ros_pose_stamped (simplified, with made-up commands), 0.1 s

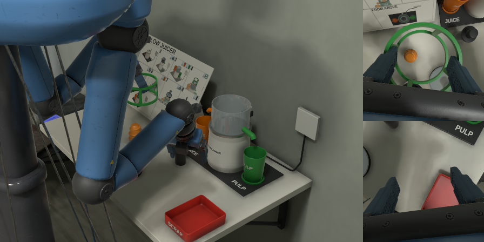R 359 -178 184, 39 17 -91, 39 -92 0, 88. L 511 160 258, 34 -20 -92, -52 -85 -1, 85. Base. Camera -670 -1006 1108, 66 55 -52, 64 -77 0
right_pose: {position: {x: 0.3593, y: -0.1777, z: 0.1842}, orientation: {x: -0.957, y: -0.195, z: -0.212, w: 0.044}}
right_gripper: {position: 0.0879}
left_pose: {position: {x: 0.5106, y: 0.1604, z: 0.2585}, orientation: {x: 0.943, y: -0.268, z: 0.193, w: 0.049}}
left_gripper: {position: 0.0854}
base: {forward: 0.0000, left: 0.0000, turn_left: 0.000}

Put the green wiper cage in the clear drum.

right_pose: {position: {x: 0.3592, y: -0.1777, z: 0.1842}, orientation: {x: -0.957, y: -0.195, z: -0.212, w: 0.044}}
left_pose: {position: {x: 0.5251, y: 0.1179, z: 0.2762}, orientation: {x: 0.918, y: -0.345, z: 0.185, w: 0.069}}
left_gripper: {position: 0.0884}
base: {forward: -0.0002, left: 0.0002, turn_left: 0.001}
